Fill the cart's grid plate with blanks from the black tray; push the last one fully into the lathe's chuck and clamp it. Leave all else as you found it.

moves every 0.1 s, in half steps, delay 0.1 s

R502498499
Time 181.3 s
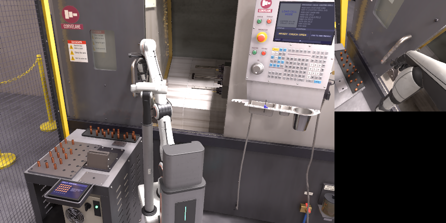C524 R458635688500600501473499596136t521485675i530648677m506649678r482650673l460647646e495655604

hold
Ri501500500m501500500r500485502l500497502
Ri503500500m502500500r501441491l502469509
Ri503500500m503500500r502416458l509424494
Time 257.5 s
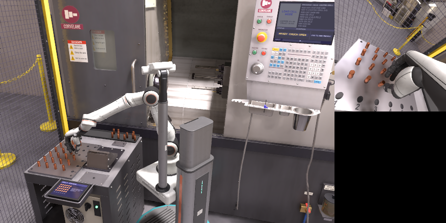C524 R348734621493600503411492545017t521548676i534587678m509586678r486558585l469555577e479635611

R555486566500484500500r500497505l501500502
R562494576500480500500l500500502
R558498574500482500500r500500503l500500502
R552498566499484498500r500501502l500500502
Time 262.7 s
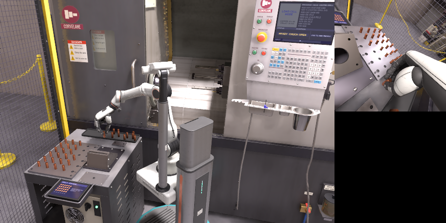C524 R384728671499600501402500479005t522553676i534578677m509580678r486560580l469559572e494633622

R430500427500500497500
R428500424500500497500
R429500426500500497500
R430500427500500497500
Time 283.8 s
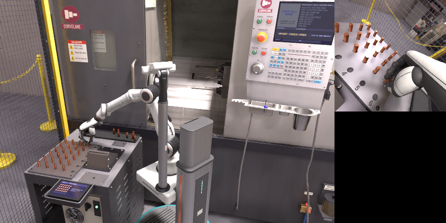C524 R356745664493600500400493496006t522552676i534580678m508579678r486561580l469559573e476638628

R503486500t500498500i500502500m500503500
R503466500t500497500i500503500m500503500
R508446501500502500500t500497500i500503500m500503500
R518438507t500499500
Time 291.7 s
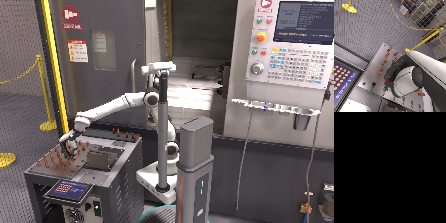C524 R353730591507600499405507531005t522553676i534578678m509580677r485561579l469559572e479635607

R498548481
R501538494
R503518500
hold
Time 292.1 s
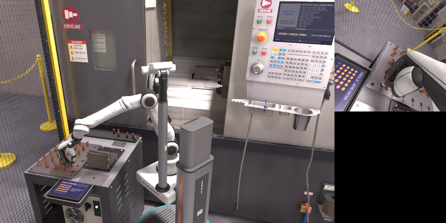C524 R352739587508600499405508531005t522553676i534578678m509580677r485561579l469559572e475637605

hold
hold
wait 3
R504498502
hold
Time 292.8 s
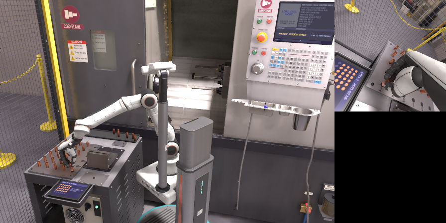C524 R352740587508600498405508530005t522553676i534578678m509580677r485561579l469559572e475637605

hold
hold
R502502499
R502508499
R503510500
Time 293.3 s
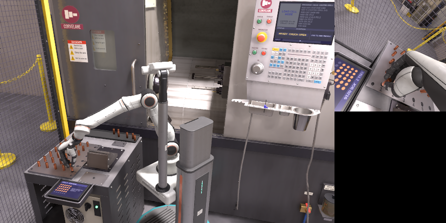C524 R352740587508600498405508531005t522553676i534578678m509580677r485561579l469559572e475637605

R501508502
R498506504
R498504504501500502500
R503504500503500508500
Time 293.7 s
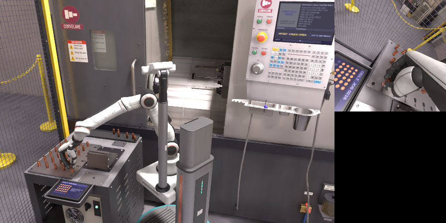C524 R352743587508600498405508530005t522553676i534578678m509580677r485561579l469559572e474637605

R510506497505500514500
R518510497506500521500
R518510497508500524500
R512506496505500516500
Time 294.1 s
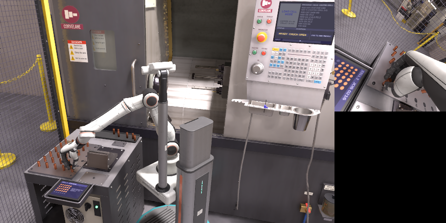C524 R353745587496600502405496531005t522553676i534578678m509580677r485561579l469559572e478636604

hold
hold
hold
R503500500t502509498i499495499m499495498
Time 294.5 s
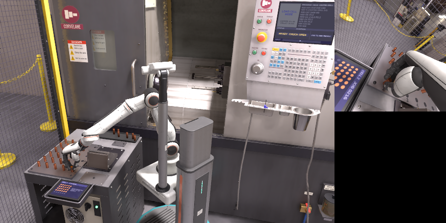C524 R354745587491600503405491531005t522553676i534578678m509580677r485561579l469559572e480635604

Rt501503499i499498499m500498499
Rt500499500i500501500m500501500
R501498502t500499500
R501486502t500498500i500502500m500502500
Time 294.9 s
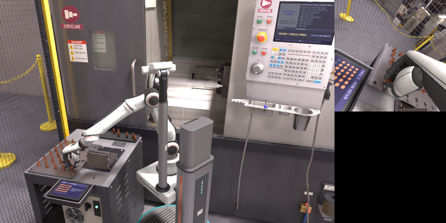C524 R354745587491600503405491531007t522551676i534579678m509581677r485561579l469559572e480635604

R501468502t500498500i500502500m500503500
R502446506t500497500i500503500m500503500
R502436516500498500500t500498500
R502444539500494500500t500499500i500504500m500502500r500498506l501498505
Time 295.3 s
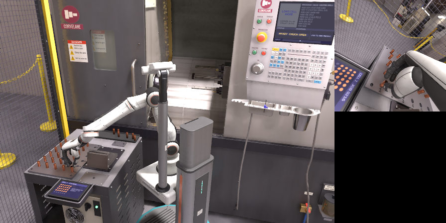C524 R354737588491600503405491530013t522549676i534582678m509584678r485561579l469559572e483634605

R501458562500490500500m500502500r501498505l500498504
R504470585499486498500t500499500r501497510l500497508
R507478595499484498500t500499501i499501500r501500506l500499504
R515484596500484500500r500500505
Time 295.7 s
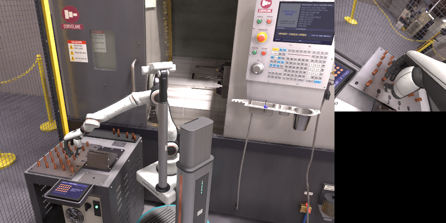C524 R354729602492600503403491522017t522548676i534586678m509586678r486558588l469556579e489633609

R522486596500486500500r499500503l501500502
R529488586500486500500r499500503
R537490582500484500500r500499502l501500502
R544492575500484500500r500499502l501500502
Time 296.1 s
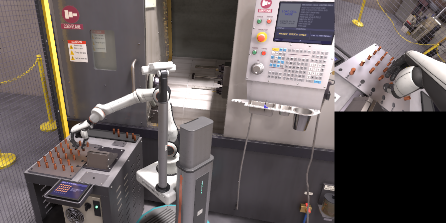C524 R359726622491600501401491511018t522547677i533586678m509586678r486558592l469556581e494632613

R552496576500486500500l500500502
R560498573502486499500l500500502
R571502572502484499500l500499502
R579504568500482500500
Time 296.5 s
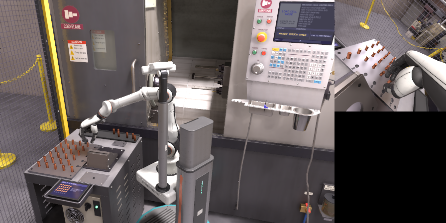C524 R371726638491600501400491499018t522547677i533586678m509586678r486557594l469556584e501631613

R582504563499484498500
R583506560500484497500l501500500
R585508564500484497500
R584508562500484497500
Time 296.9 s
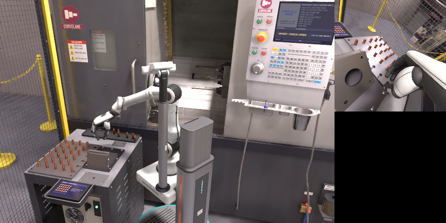C524 R388727652489599500401489487018t522547677i533586678m509586678r486557594l470555585e508631610

R586508561499484496500
R587508562501484494500
R584508562501484494500
R585508564499484496500
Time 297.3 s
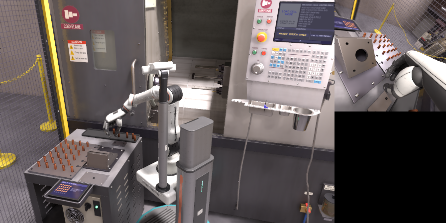C524 R406728666489599499404489476018t522547677i533586678m509586678r486557594l470555585e509631609

R585508564499484496500
R585508564500482493500
R587508562500482493500
R580508557498484494500
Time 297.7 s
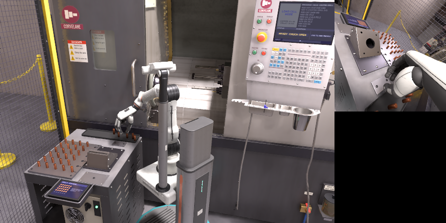C524 R424730680489599498407489464018t522547677i533586678m509586678r486557594l470555585e506631612

R571508552499486496500
R558510544501490494500
R539510528500492493500
R524510515
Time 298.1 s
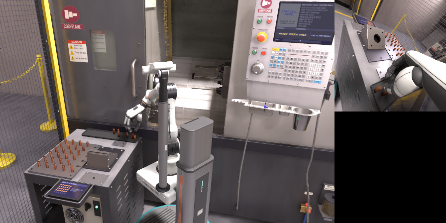C524 R438731690489599498411489456018t522547677i533586678m509586678r486557594l470555585e503632620

R512506506
hold
hold
hold
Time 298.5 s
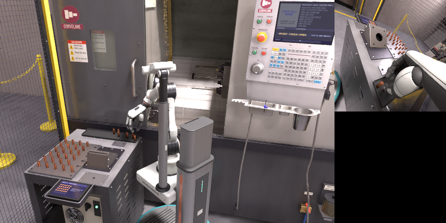C524 R440732692491600497411491455018t522547677i533586678m509586678r486557594l470555585e503632623

hold
hold
R499500498
hold
hold
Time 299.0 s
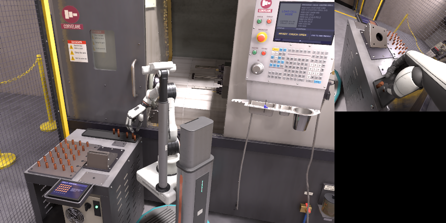C524 R440733691492600497411492455018t522547677i533586678m509586678r486557594l470555585e503632623

R502500499
hold
R502504499
R503514498501498502500
R505526494
R505534494
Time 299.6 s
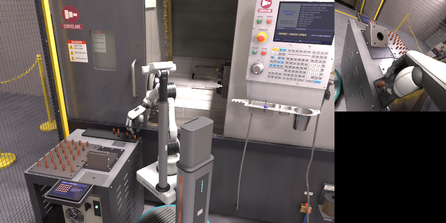C524 R441735691492600498412491454018t522547677i533586678m509586678r486557594l470555585e502632623

R504538495
R502536496
R502528499t500505500i500496500m500497500
R502516499t500506500i500495500m500496500
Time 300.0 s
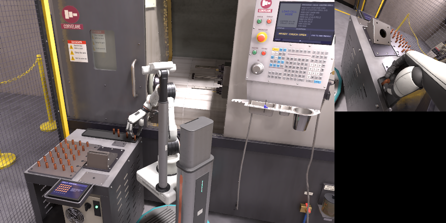C524 R441743690492600497412491454017t522547677i533586678m509586678r486557594l470555585e502632626

R502506499t500506500i500495500m500496500
Rt500505500i500495500m500495500
Rt500502499i500499500m500499500
Rt500507497i499497498m500498498r500500498l500500498
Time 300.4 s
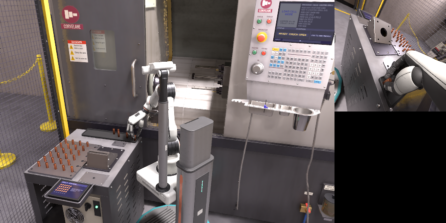C524 R441744690491600497412491454008t522552677i534581679m509582678r486557594l470555585e501632627

Rt501513495i499495497m499496497r500500496l501500496
Rt501515495i499493497m499494497r500500496
R500494500r500500496l501501496
R502478499r500500496l501501496
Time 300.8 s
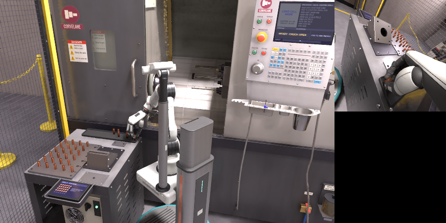C524 R441745690491600498412491454005t521555676i534580677m508582677r486557590l470555581e501632627

R502460499r500501496
R498440497r500501496l500501497
R487432490500498500500r500501496l500501497
R470440477500492500500
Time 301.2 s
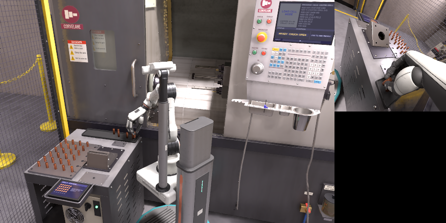C524 R440735690491600498412491454005t521555676i534580677m508582677r486557585l470557576e503632623

R450458463500488497500t502512496r500501496l500501497
R432482449500486497500
R419494438502482499500
R415498436502482499500r499502499l500501499
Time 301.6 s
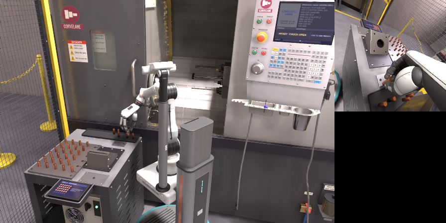C524 R428728681493600498416494446004t522555676i534580677m508582677r486558581l469558573e503631618

R415498436502482499500
R414498435503482500500
R414498435503482500500r500502499
R416498435503482500500
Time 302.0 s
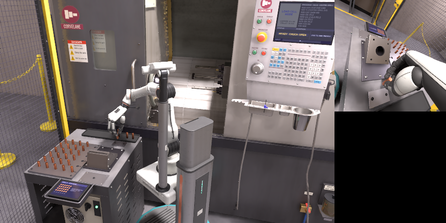C524 R409727666497600500425498434004t522555676i534580677m508582677r486560580l469559572e500632620

R415500436501482502500
R415498436501482502500
R415498436501480502500
R418500434501480502500
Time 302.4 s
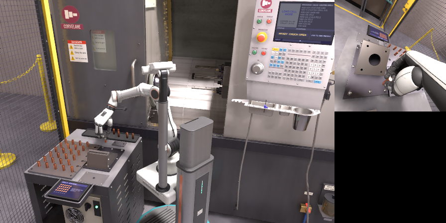C524 R390727652499600502435501424004t522555676i534580677m508582677r486561579l469559572e491633623

R421500432501482502500
R424500425503482500500
R431500422503482500500
R436500415501480502500
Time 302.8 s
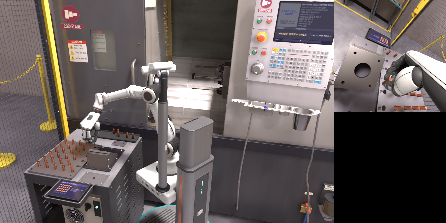C524 R373727637501600504447504416004t522555676i534580677m508582677r486561579l469559572e479636625

R444500412501480502500
R452500406503480500500
R462502403503480500500
R473504405500484500500
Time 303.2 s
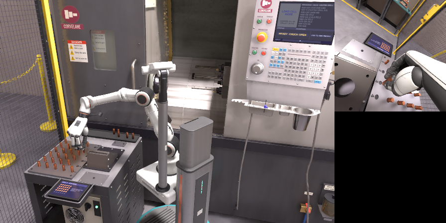C524 R361728617502600507461507408004t522555676i534580677m508582677r486561579l469559572e468640622

R483512420500486500500
R491532444500490500500
R495548466498494501500
R500546487
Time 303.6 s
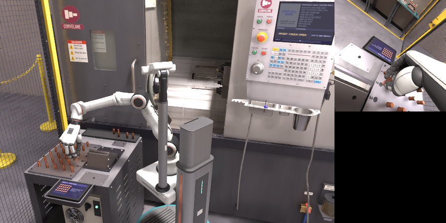C524 R357733601503600509469509405004t522555676i534580677m508582677r486561579l469559572e462643617

R503534498
R504516502i498493497m500494497
R501502502
hold
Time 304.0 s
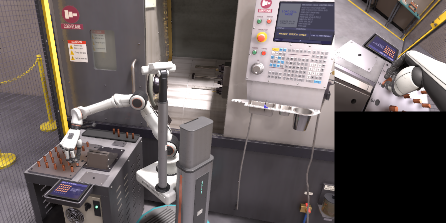C524 R357739600502600508470508405004t522555676i534580677m508581677r486561579l469559572e460644617

hold
R503498500
hold
R504496499
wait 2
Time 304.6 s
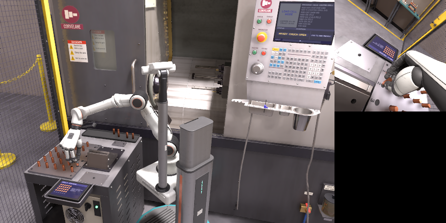C524 R357739600501600508470508405004t522555676i534580677m508581677r486561579l469559572e460644617

R503498500
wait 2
R502502506
R501510512
R500512510
R500508503
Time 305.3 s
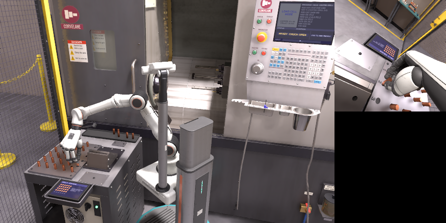C524 R357741602501600508470508405004t522555676i534580677m508581677r486561579l469559572e460644618

R499504498
R499504496
R503506500494500502500
R505506506488500504500
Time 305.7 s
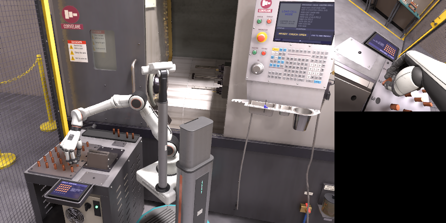C524 R356743601501600507470507405004t522555676i534580677m508581677r486561579l469559572e458645618

R507508512482500506500
R508510517476500508500
R507508512482500506500
hold
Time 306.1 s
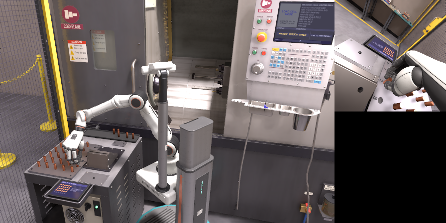C524 R357745604497600493470493405004t522555676i534580677m508581677r486561579l469559572e458646621

hold
hold
R503498500t501510497i498493498
R503500500t500505499i499497499m500498499
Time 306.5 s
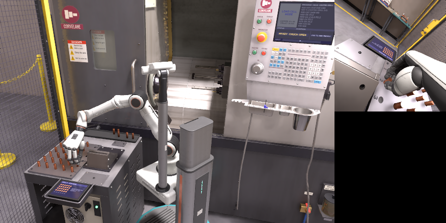C524 R357745604496600492470491405004t522555676i534580677m508581677r486561579l469559572e458646622

Rt500499500i500501500m500501500
R503496500
R503484500t500498500i500502500m500502500
R503464500t500498500i500502500m500502500
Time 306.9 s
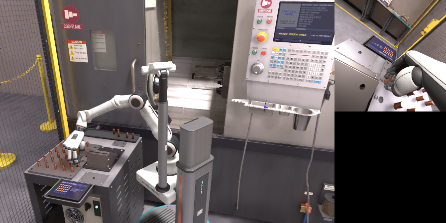C524 R357745604497600492470491405008t521553676i534582677m508583677r486561579l469559572e458646622

R504438505t500498500i500502500m500502500
R508426514500504500500t500497500r500499501l500499501
R516426535500508500500t500496500i500501500r500496504l501498505
R526434555500512500500i500501500r500497509l500498504
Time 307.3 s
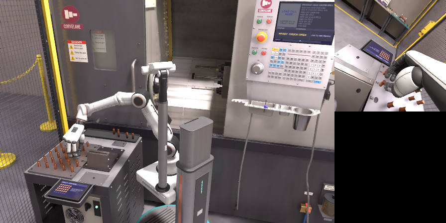C524 R358732606496600492468491406013t521550676i534584677m508585677r486560580l469559573e462643622

R536444575500518500500i500501501m501501501r500500507l501498508
R545454584499520498500i500501501r500499505l501499505
R554464585499520498500t500499500r500500503l501500504
R562474589502520499500r500500503l500500502
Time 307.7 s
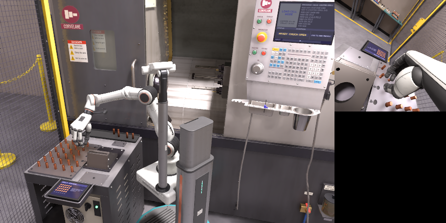C524 R366721622494600492456490411017t521548676i534585678m509586678r486558589l469556581e473639624

R568484587502520499500r500500503l500500503
R568494584500518497500i500501500r500500503
R571504582500518497500
R576512581500518497500r500499502l501499501
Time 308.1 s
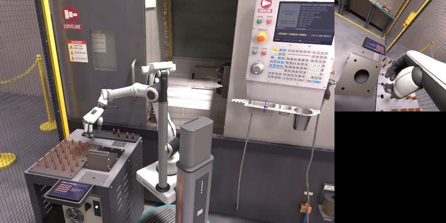C524 R380718641493599492443490418018t521547676i534586678m509586678r486558592l469556584e484635624

R576516578503518498500
R575518576503518498500
R574518575500518497500
R575518576500518497500
